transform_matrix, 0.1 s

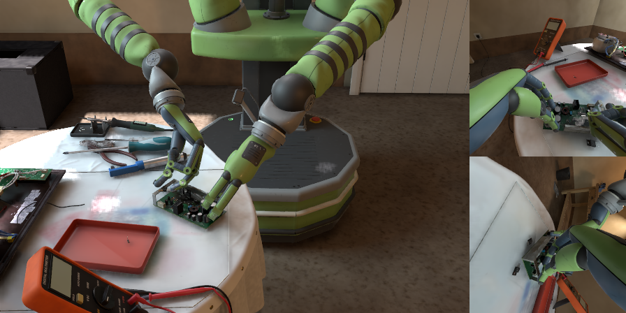R 794 -229 47, 67 -33 -67, 34 93 -11, 6, tips 15 26 146, 19 60 145, 1 33 81. L 842 -127 38, -11 -48 -87, -98 21 1, 27, tips 15 -19 148, 24 -58 144, 7 -65 142. Camera 1600 -34 604, -85 -6 -52, -6 100 -2
right matrix: -0.658 0.343 0.671 0.794 0.152 0.933 -0.327 -0.229 -0.738 -0.113 -0.666 0.047; gripper: 0.006; thumb: 0.015 0.026 0.146; index: 0.019 0.060 0.145; middle: 0.001 0.033 0.081
left matrix: -0.181 -0.977 -0.112 0.842 -0.850 0.213 -0.483 -0.127 0.496 0.008 -0.869 0.038; gripper: 0.027; thumb: 0.015 -0.019 0.148; index: 0.024 -0.058 0.144; middle: 0.007 -0.065 0.142

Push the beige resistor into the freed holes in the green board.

right matrix: -0.658 0.343 0.671 0.796 0.152 0.932 -0.328 -0.229 -0.738 -0.113 -0.665 0.049; thumb: 0.015 0.025 0.146; index: 0.018 0.059 0.145; middle: 0.000 0.034 0.082
left matrix: -0.182 -0.977 -0.110 0.842 -0.848 0.212 -0.486 -0.127 0.498 0.005 -0.867 0.037; gripper: 0.012; thumb: 0.018 -0.046 0.147; index: 0.020 -0.037 0.135; middle: 0.006 -0.060 0.141
